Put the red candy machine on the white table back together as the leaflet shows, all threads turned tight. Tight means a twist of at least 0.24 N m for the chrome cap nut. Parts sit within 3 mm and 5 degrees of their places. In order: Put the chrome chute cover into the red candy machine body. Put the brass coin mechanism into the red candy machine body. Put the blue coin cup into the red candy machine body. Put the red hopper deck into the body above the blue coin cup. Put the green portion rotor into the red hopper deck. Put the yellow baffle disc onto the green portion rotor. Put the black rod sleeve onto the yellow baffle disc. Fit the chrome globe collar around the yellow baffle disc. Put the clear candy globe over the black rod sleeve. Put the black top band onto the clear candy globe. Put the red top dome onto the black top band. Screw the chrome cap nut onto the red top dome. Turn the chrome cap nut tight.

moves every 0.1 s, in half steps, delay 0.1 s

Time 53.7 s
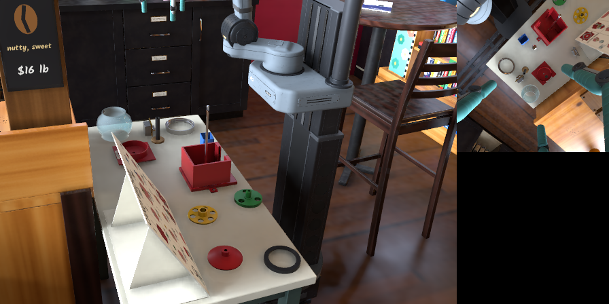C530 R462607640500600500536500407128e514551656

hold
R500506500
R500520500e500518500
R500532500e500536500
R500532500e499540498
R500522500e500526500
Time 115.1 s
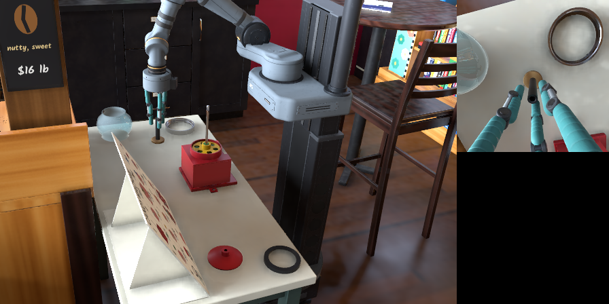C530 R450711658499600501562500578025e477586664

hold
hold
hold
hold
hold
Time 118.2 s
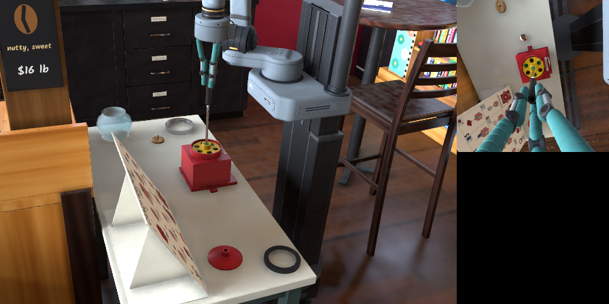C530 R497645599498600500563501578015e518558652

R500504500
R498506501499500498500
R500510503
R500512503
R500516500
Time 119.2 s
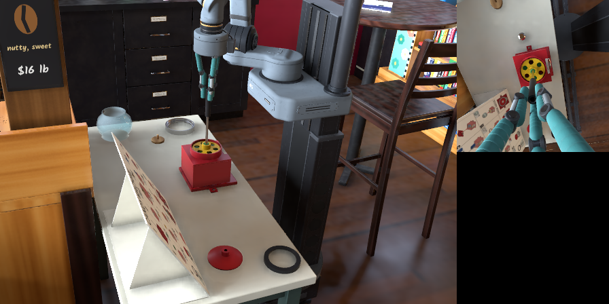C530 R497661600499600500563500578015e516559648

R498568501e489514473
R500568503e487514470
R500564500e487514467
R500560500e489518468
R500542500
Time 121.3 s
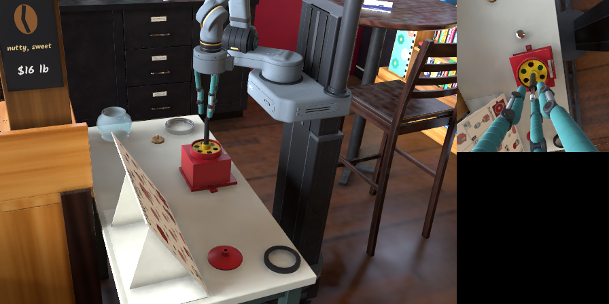C530 R497663600499600499563501578025e516560647

R468484517502502499500
R448514534
R438536554500506500500
R436548568500508500500
R440554576501508502500
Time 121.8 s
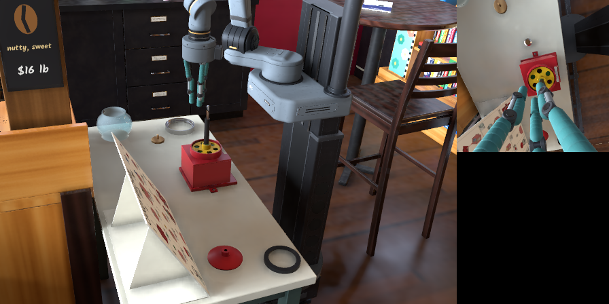C530 R484667611500600500566500576021e512561650

R444556578501508502500
R447556578500508503500
R451558580500508503500
R453558584501510502500
R455558582501510502500
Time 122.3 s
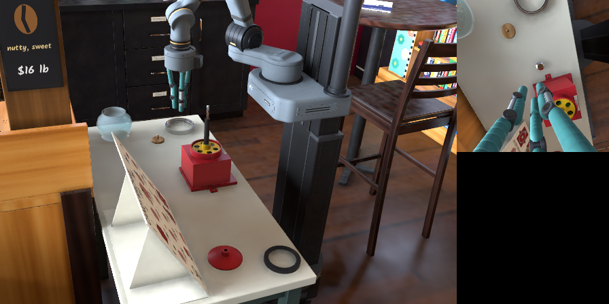C530 R471682631500600500571500571021e501565654

R457558583501510502500e455534534
R461558585501510502500e457536540
R467560588500510503500e452538539
R468562587500508503500
R470562586501508502500
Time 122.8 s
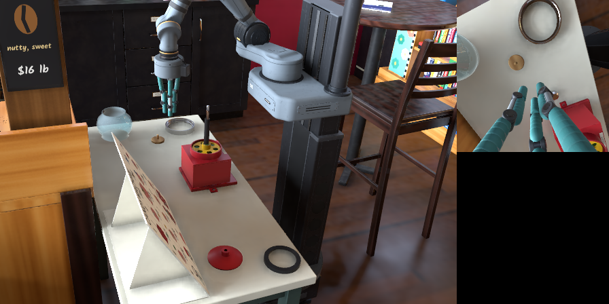C530 R460700656501600500577500564021e488575665

R477562588501508502500
R485562587501506502500
R492562579501504502500
R500556556
R503542530501502502500
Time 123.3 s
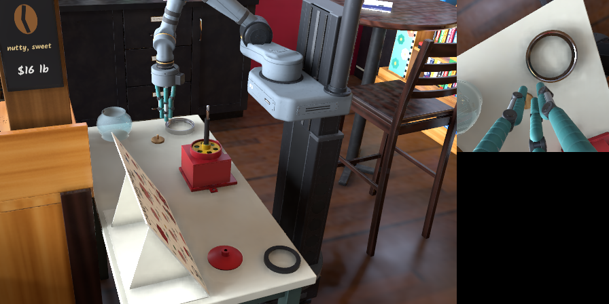C530 R457716677501600500580499560021e477588678

R503522510
hold
hold
hold
R499510496500500503500
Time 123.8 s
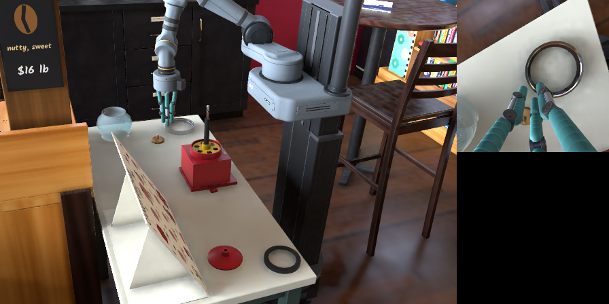C530 R457719678501600500581499559021e476591679

R500520490
R501526492500498503500
R499526496498498501478
R500518500500500500500
hold
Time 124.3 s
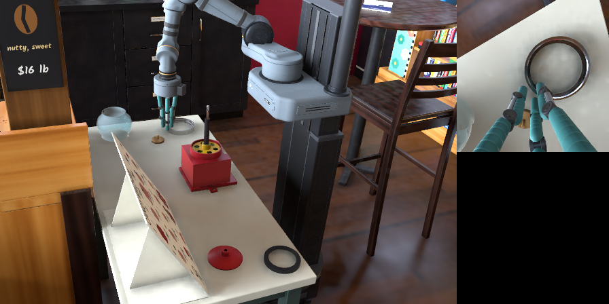C530 R457725677499600500580501560017e474595678

R500502500
hold
hold
R502480496
R503456488
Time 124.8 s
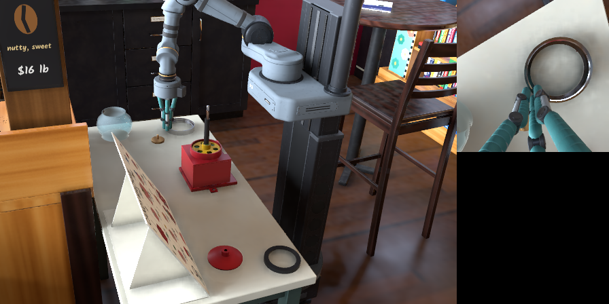C530 R457724677499600500580501560008e474594677

R512432466
R519418445
R522414430e560430457
R524416426
R526418425499500498500
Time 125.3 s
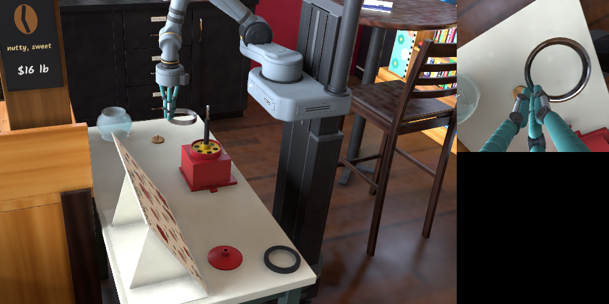C530 R462703662498600500580501560008e488576668

R525418423
R525420421
R527420419
R529422420
R528422418
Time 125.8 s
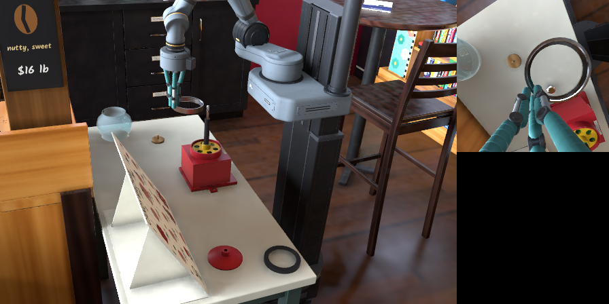C530 R469680641498600500580502560008e505564661

R528424418
R527424417
R529426415
R529426413
R529430413
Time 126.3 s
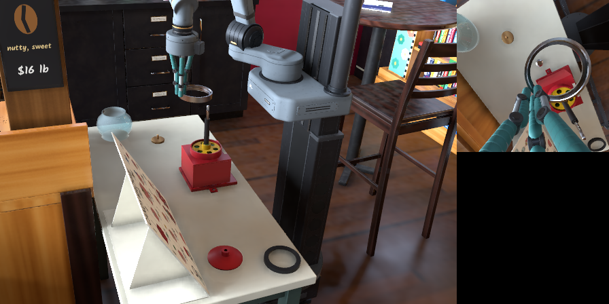C530 R476660619498600500580502559008e514559657

R529434410
R531444409
R531458409
R526486422
R518518441
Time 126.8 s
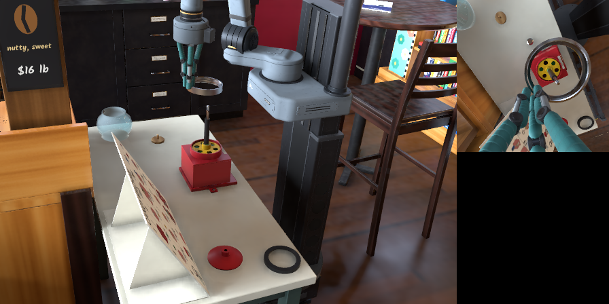C530 R483647598498600500580502559008e513559645

R511552464
R505576484
R504586495
R500586500
R498588501e481526472
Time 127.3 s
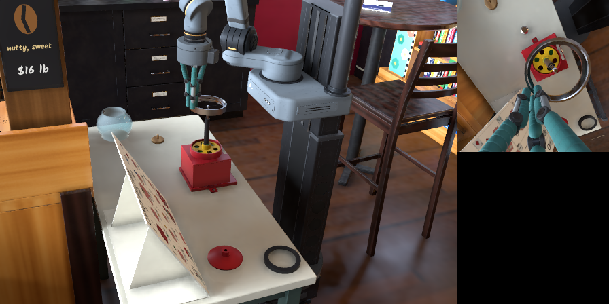C530 R486664591498600500580501560008e509563635

R498588501
R500588503
R500584503
R500572500
R498554501
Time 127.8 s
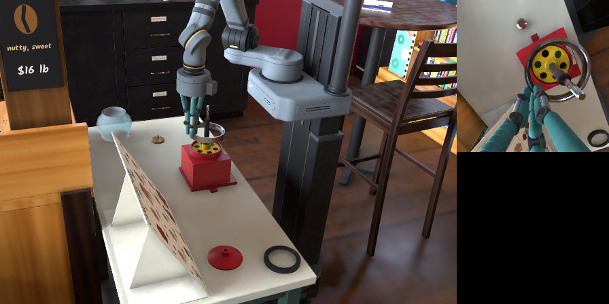C530 R485690591498600500580501560008e503571625

R500530503
hold
hold
hold
R500500500503500498500
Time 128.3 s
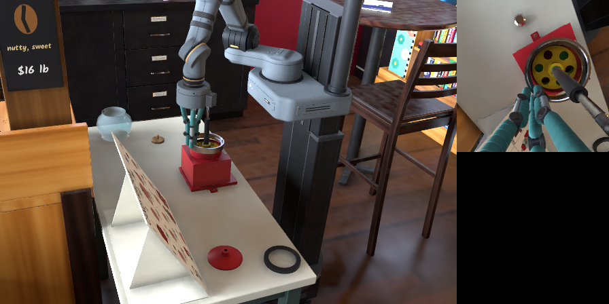C530 R485693591498600499580502560008e502573623

R500502500504500495500
R500504500504500495500
R498502501505500496500
R500502503
R500506500503500498500
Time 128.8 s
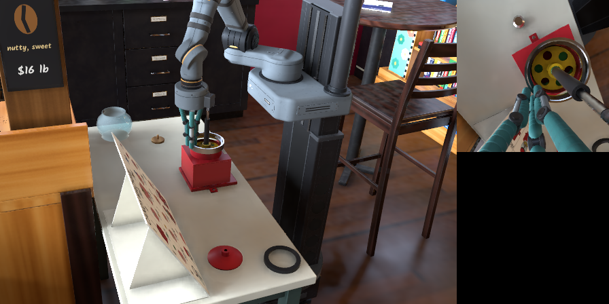C530 R485694591502600503580497560008e500574621

R501510502
R500512500
R500512500
R500510500
R500506500
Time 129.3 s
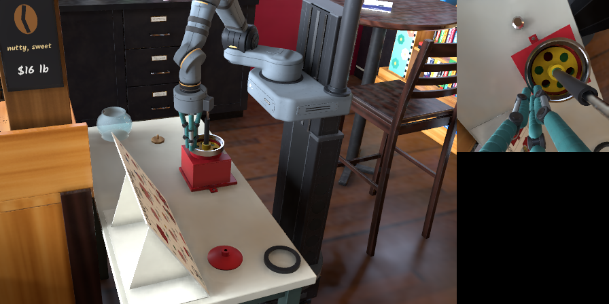C530 R485697591503600504580496559008e499576619

hold
hold
R500502500500500500510
R500502500500500500509
hold
hold
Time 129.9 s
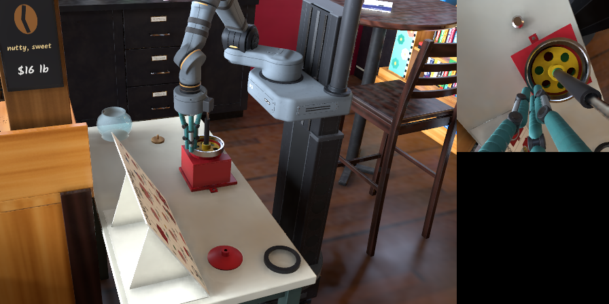C530 R485697591503600504580496559017e499577619

hold
hold
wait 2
R500482500
R495466504500500500505
R476468521
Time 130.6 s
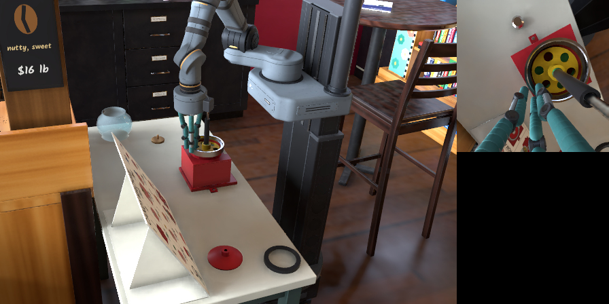C530 R485694591503600504580496560018e500574621

R452480539
R428488554
R414494565498500501500
R412496569
R413498571
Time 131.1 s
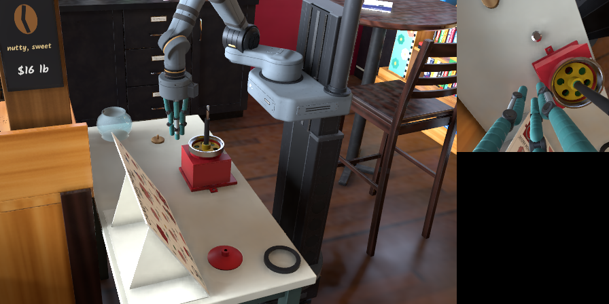C530 R466690606503600503580496560022e492573633

R410500571500500503500
R411502568
R410504571500500503500
R410504571
R412504569500500503500
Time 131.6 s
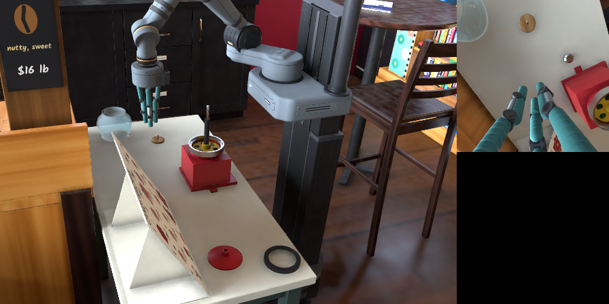C530 R442691626502600502580497560022e479578644

R411506568e460534543
R412506569500500503500e457540543
R412508569e455538537
R411510568498500504500
R412514567
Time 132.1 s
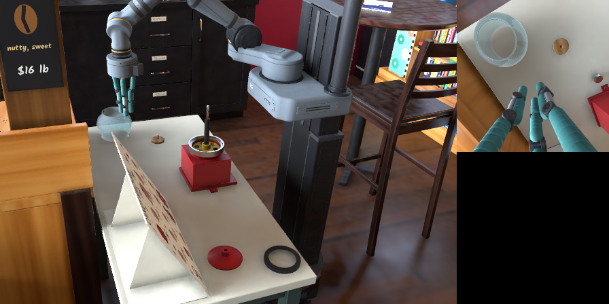C530 R421692643502600501580498560022e466589655

R414518568
R419522562
R440526543
R462528526
R483518511500500503500
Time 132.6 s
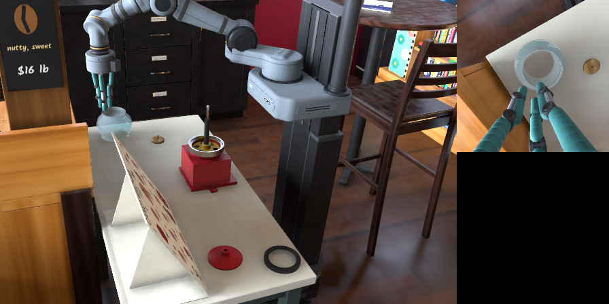C530 R400699659501600500580499560022e454605661

hold
hold
hold
hold
hold
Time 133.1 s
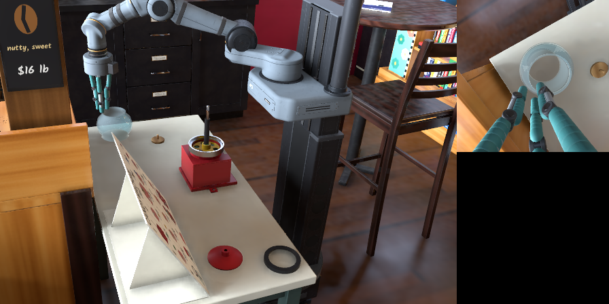C530 R400699660500600500580500560022e454605661

R499510496
R498520491501502502500
R498526494
R500528497500500500478
R500518500
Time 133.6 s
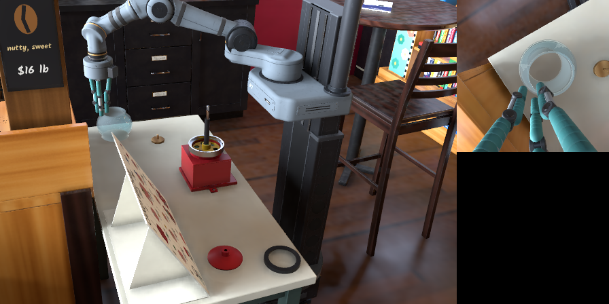C530 R399704658500600500581500559022e453608660

R500508500
hold
hold
hold
R503480498
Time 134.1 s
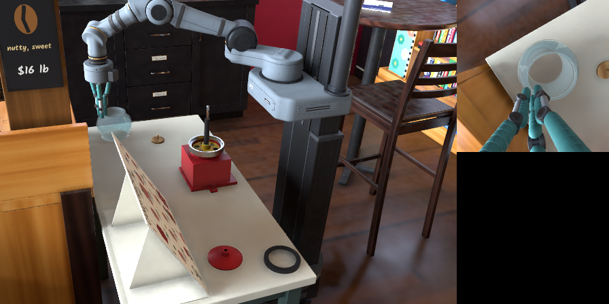C530 R399705658500600500581500559008e453608660

R511458492
R530436477
R552422463
R563418454
R568422451
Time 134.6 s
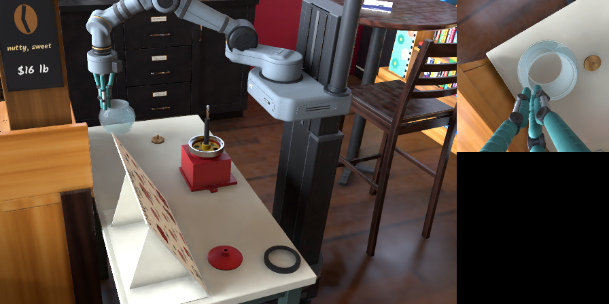C530 R407691652498600500581501559007e463591658

R570424450
R571426448
R573426447
R573426447
R572428446
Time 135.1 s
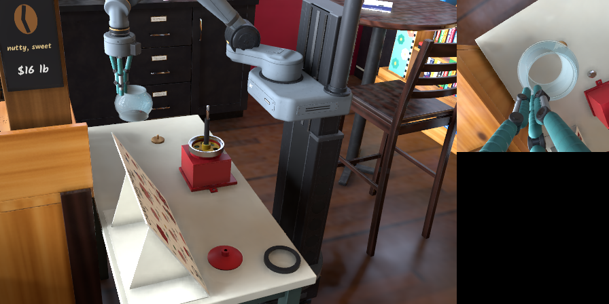C530 R428668637498600500581501559007e481573653

R572430446
R574430446e558470491
R576430445
R574432446
R575434443
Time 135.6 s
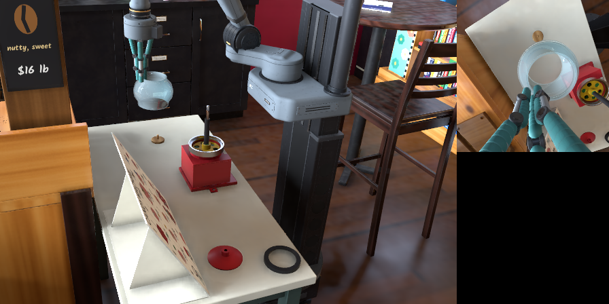C530 R446651624499600500581501559007e498563651

R576434442
R578436443
R579438442
R581442441
R583448437
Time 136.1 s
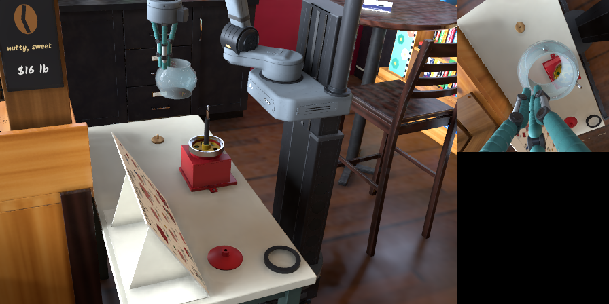C530 R469633607499600500581501559007e511559649

R583458437500500497500
R578480443
R565506453
R543538467
R524562482
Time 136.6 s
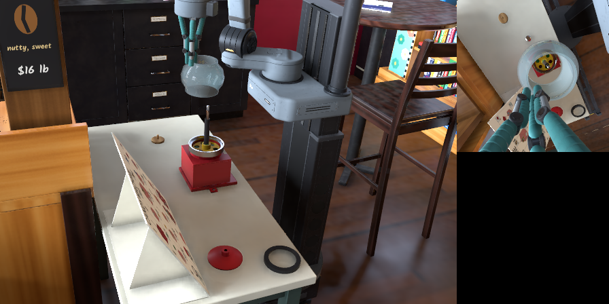C530 R487631594499600500581501559007e515558644

R510578493
R502584499
R498586501
R498586501
R498586501
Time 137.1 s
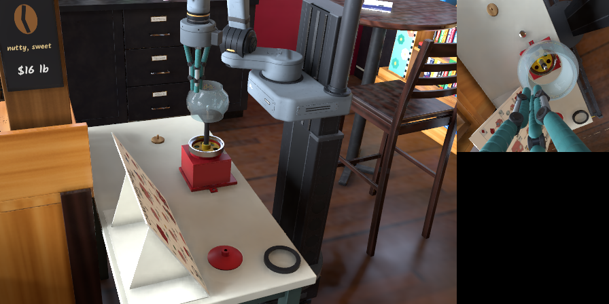C530 R488654593500600500581500559007e513559641

R498584501
R500570500
R500552500
R500528503
R500508503
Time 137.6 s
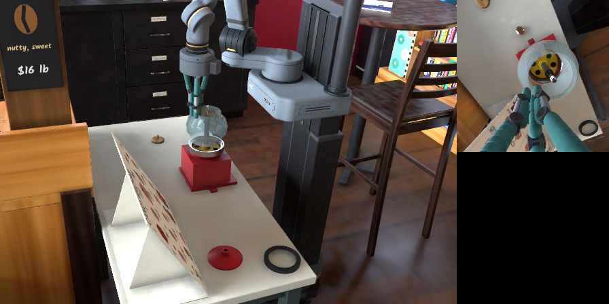C530 R488671593500600500581500559007e509561634

hold
hold
R500502500502500499500
R500506500503500498500
R500508500
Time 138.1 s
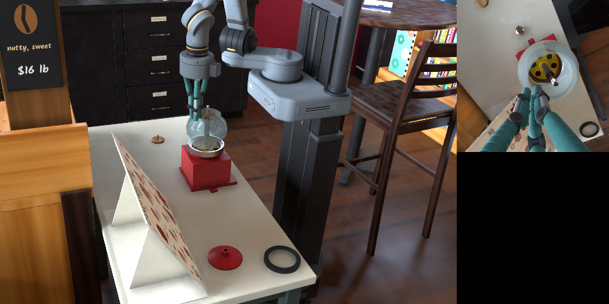C530 R488671593500600500581500559007e509562633

R500510500
R501510502
R501510502
R500510500
R500510500
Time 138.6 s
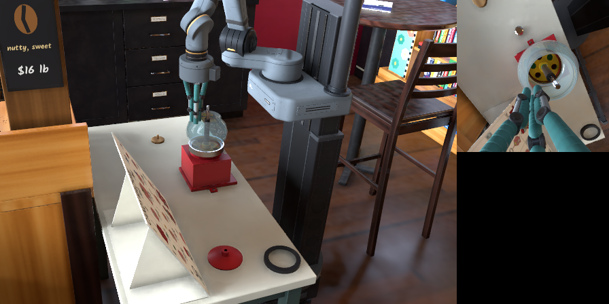C530 R488674593501600501581499559007e508563632

R500506500
hold
hold
R500504500502500499511
hold
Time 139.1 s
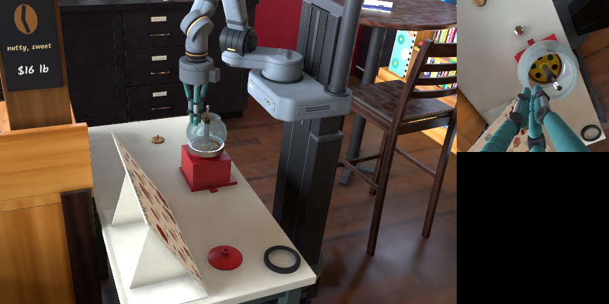C530 R488675593501600501581499559007e507563631

hold
hold
hold
hold
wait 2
R500478500
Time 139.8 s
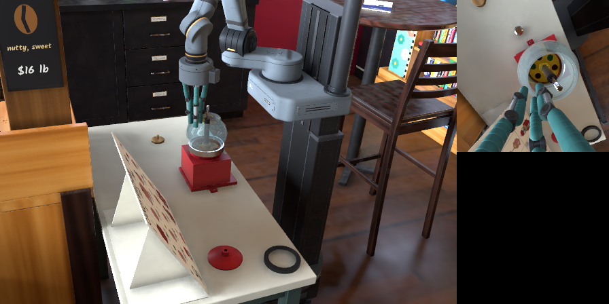C530 R488675593501600502581498559018e507563631

R503458498500500500514
R513460480
R524476456
R540500430500500500500
R551520411
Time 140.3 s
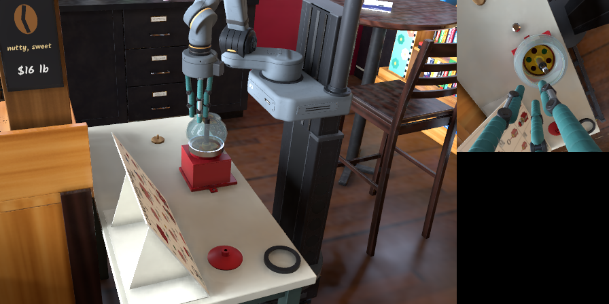C530 R493668584501600501581498559032e510562628

R555532403e507526417
R556540402
R557546406
R556548405
R554548406
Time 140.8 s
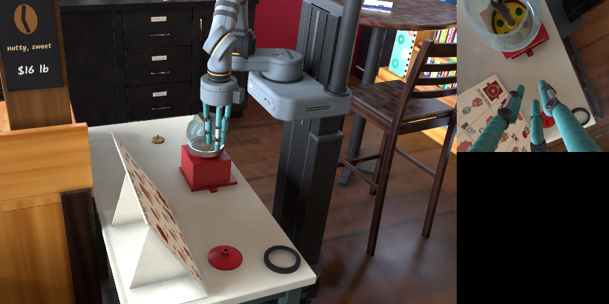C530 R508679558501600502581498559032e514571602

R553548407
R553550407
R553552407
R553554407496500501500
R551554408
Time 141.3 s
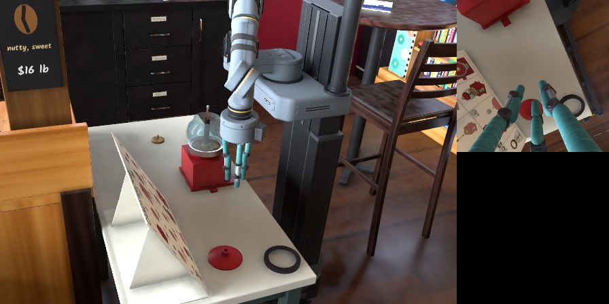C530 R522693533501600502581498559032e522584578

R549554410
R549554410
R549556410
R549560410
R547562414
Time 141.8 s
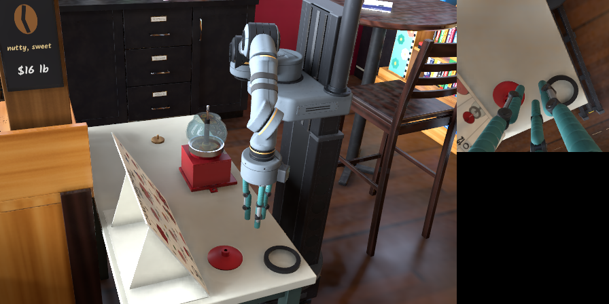C530 R536708508501600502581498559032e533604556

R544562419
R530556440
R517546462
R505524481
R500506493
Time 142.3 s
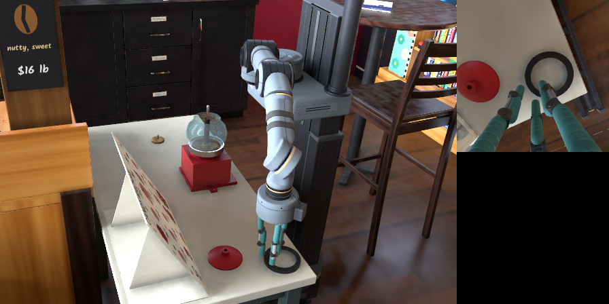C530 R544722494501600501581499559032e541620545

hold
hold
hold
hold
R499510496500498503500
R497522492
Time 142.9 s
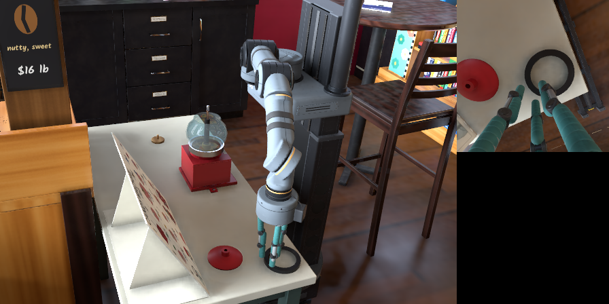C530 R544722494500600500580500559032e541621545

R497530492
R498530497498500501478
R500518500
hold
hold
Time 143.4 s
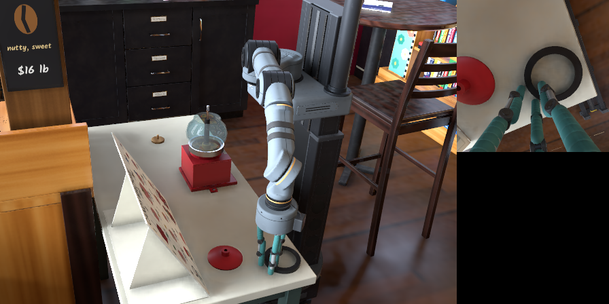C530 R543728493499600500580501560018e541625544

R500502500
hold
hold
R498478501
R498452504e492468513
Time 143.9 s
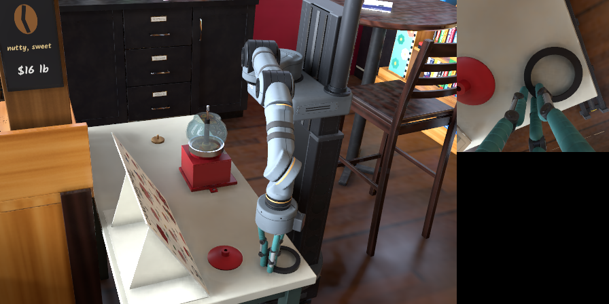C530 R543726493499600500580501560017e541624544

R491422517500498500500
R479406536502496499500
R470402550502496499500
R464410562503494500500
R460416573503494500500
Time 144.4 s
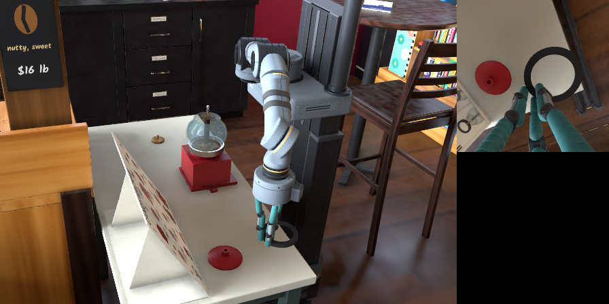C530 R538705502499600498578502562017e534602556

R457422578504494499500
R455428582504492499500
R451432585503492500500
R450434586503492500500
R451436588503492500500
